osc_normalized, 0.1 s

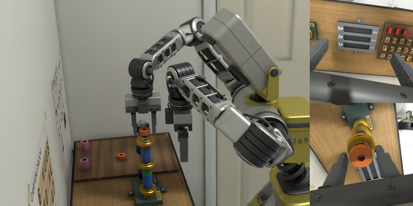R 415 7 269, 0 0 -100, -100 -3 0, 49. L 305 245 322, 0 0 -100, 0 100 0, 110. Base. Camera 363 1465 945, 1 -93 -37, -100 1 -5

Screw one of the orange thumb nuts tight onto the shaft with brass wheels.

[-0.004, 0.002, 0.003, 0.003, -0.001, 0.341, 0.11, 0.000, 0.000, 0.000, 0.000, 0.000, 0.000, -1.00, 0.000, 0.000, 0.000]
